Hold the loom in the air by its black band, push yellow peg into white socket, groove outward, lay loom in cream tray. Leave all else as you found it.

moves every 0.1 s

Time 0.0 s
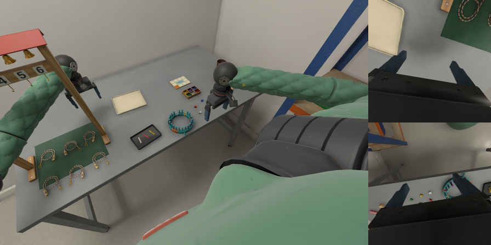C552 R538645377500600500421500439110e657589336 L372653404500600500421500438110e359610279 E462551

R500498499 L500498498
E509500
E533500
E566500
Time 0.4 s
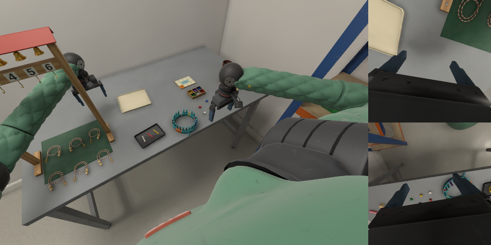C552 R547645374500600500417500444110e664589326 L384653412500600500417500444110e362610287 E466551

E601500
E627500
E641500
E639500
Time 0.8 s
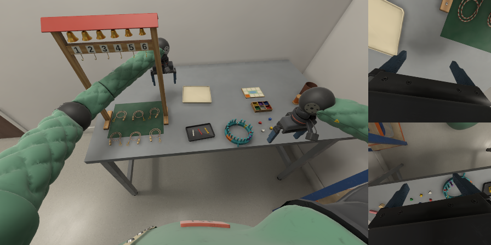C552 R610645332500600500400500491110e689589233 L487653446500600500400500491110e407610347 E495551

E621500
E590500
hold
hold
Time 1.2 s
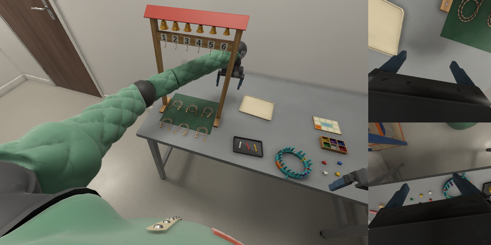C552 R639645285500600500404500528110e676589165 L565653436500600500404500528110e455610373 E516551

hold
hold
hold
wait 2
R498498499500506500496 L496507502504509497488
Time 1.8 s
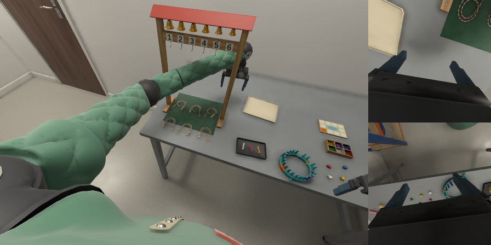C552 R640645283500600500405500530110e675589162 L568653435500600500404500529110e458610374 E517551

R498498499500513500488 L491516504508519495465
R497499499500521500500 L482524505513524493500
R497498500500526499492 L476524503517524492471
R497498500500528499500 L467520499518518491500
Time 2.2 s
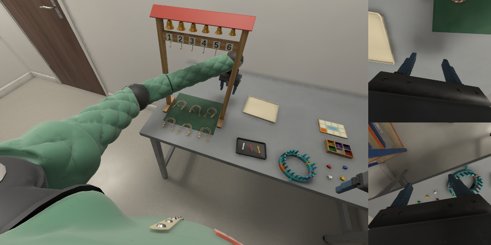C552 R640645283500600500416500554090e674591162 L563662437510598515417500556054e443616372 E517551

R497498499500529500492 L461511495518512490480
R497499499500529500500 L458503490517507489500e433515484
R498499500500529500492 L458497486516504488487e433512481
R498499500500528500500 L460492484515505488500
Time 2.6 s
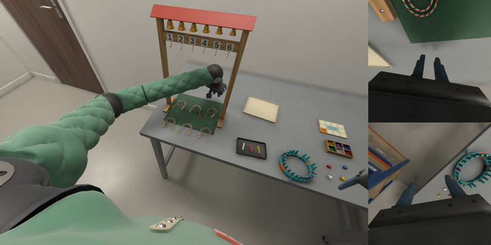C552 R639645283500600500445500584074e674596162 L547664433528589537425496566021e414622366 E517551

R498499500500528500492 L461489481515507488495
R497499499500528500500 L464485479516510488500
R498498500500528500492 L466484477517513489500
R498498500500529499500 L469482473519517492500
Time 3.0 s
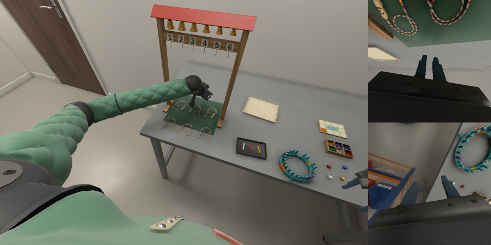C552 R639645284500600500483500599058e672602162 L532659425547573550434491574016e387624354 E517551

R498499500500529499492e501505504 L472480470522520495500
R497499500500529500500e501503505 L476478466526523500500
R497499499500528500492e504497505 L482477463529524505500
R498499500500528500500 L489478460530524511500
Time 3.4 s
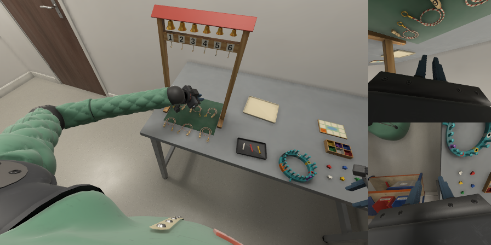C551 R639645284500600500525500597042e671604163 L523650411564553555460462583016e366617345 E517551

R498499500500528500493e504496505 L497481460528522517500
R498498500500528500500 L505482460525520524500
R498498500500528499495e506493504 L509485461522518529500
R498499500500523500500 L511489467517514527500
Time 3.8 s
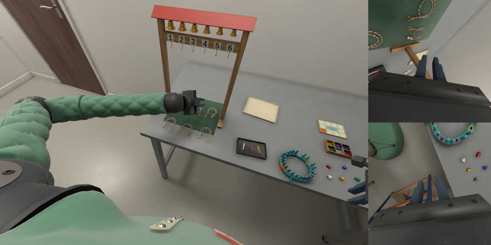C551 R638645285500600500561500579030e672604164 L524644395564553555501427569016e364608349 E517551

R498498499500517500500 L509492475512510522500e522483526
R498498499501510500500e500502502 L505495486506505513500
hold
R498498499 L498498499500500501500
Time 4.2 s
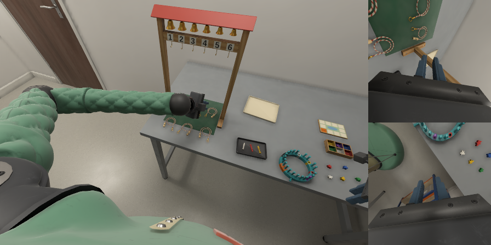C551 R638645284500600500574500568030e671604164 L526641388557560556523423559016e369603355 E517551

L498499500
hold
hold
R499498499
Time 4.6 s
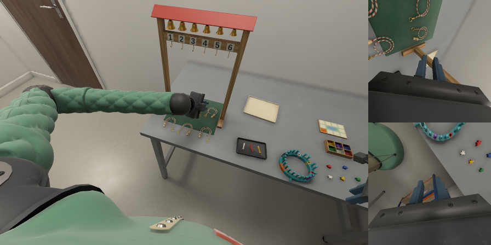C551 R638645284500600500574500568030e671605164 L526642388557560556523423559016e369603355 E517551

R498497499 L499498499
hold
hold
R499498499
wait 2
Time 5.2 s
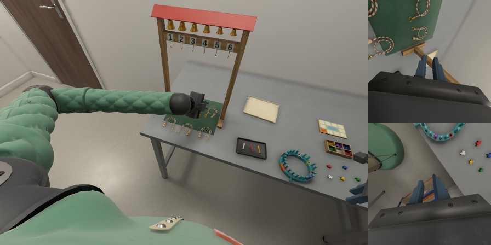C551 R637644284500600500573500568030e671605164 L526641388557560556523423559016e369603355 E517551

R499499499
Re502494504 Le502498500
R499499499e501490503 Le502495499
Re500488503 L499499500e502493498
Re499488502 Le503493497
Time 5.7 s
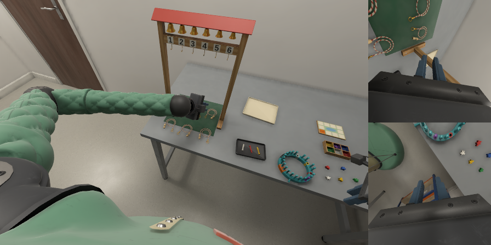C551 R637648284500600500573500568030e671605163 L526645388557560556523423559016e369604355 E517551

Re499486502 L499500499e503492497
Re499484502 Le503490497
R499500499e499485502 Le503490497
Re499485503 Le503490496
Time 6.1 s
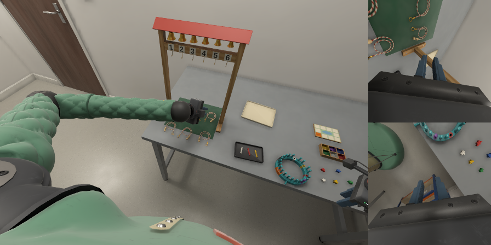C551 R638656284500600500573500568030e669607162 L526653388557560556523423559016e369608353 E517551

Re499485503 Le503490496
Re498485503 Le503490496
Re498486503 Le504489496
Re497486503 Le504489496
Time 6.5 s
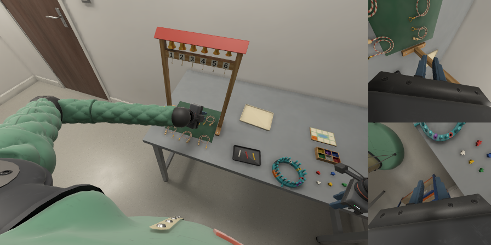C551 R638664284500600500574500568030e668609162 L526661388557560556523423559016e370612351 E517551

R499498499e497487503 Le504488496
Re497487503 Le504488497
Re497490504 L498499499e504490497
Re498492504 Le503492498
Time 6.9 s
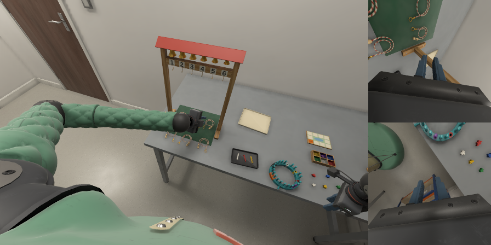C551 R638673284500600500573500568030e666612161 L526670388557560556523423559016e371616349 E517551

Re498494504 Le503493499
R499497499 L499498499
Re500498504 Le503497500
hold
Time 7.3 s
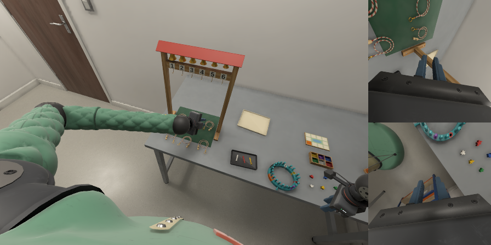C551 R637676284500600500573500568030e666613161 L526673388557560556523423559016e371617348 E517551

hold
hold
hold
R493500510500508499500
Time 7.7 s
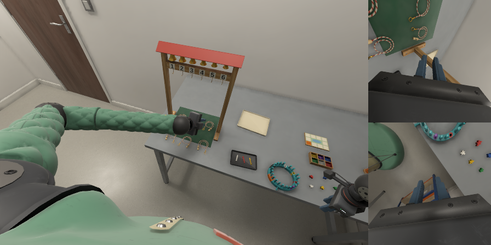C551 R637677284500600500573500568030e665613161 L526674388557560556523423559016e371618348 E517551

R486503521501518498500
R478507534502528498500e476560534
R473509541503535498500e467569542 L499499500
R471509545504538498500e477554550
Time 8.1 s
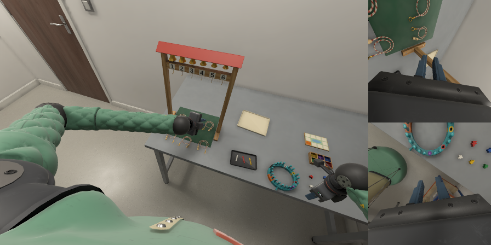C551 R630680297503600502593497537030e657634173 L526674388557560556523423559016e371618348 E517551

R470509547504538498500e491534555
R471508546505537498500e498521556 L499498499
R471509545505538498500e497519556
R471509545506539499500e495518556
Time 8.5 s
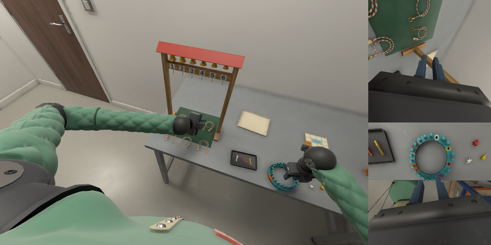C552 R618685316508600505598493482030e655645195 L526674388557560556523423559016e371618348 E517551

R471509545506538500500e492516555
R471509545507538500500e491514555
R471509545507537500500e490512555
R476507538506532500500e494506548
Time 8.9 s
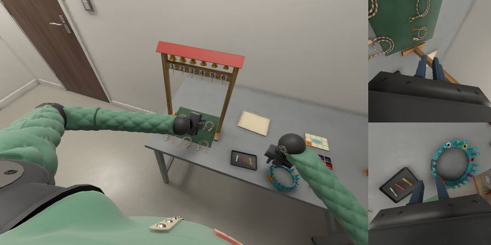C552 R606689335512599508575496434030e652651216 L526674387557560556523423559016e371618348 E517551

R483504527505524500500e498500538
R490502514503513500500e500498522
R496500504502505500500e500500510
hold
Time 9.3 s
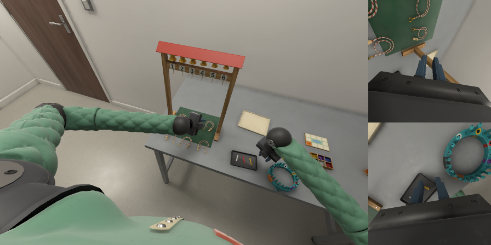C552 R602691343515598510558500419030e652650225 L526674387557560556523423559016e371618347 E517551

hold
hold
hold
hold
R501499499
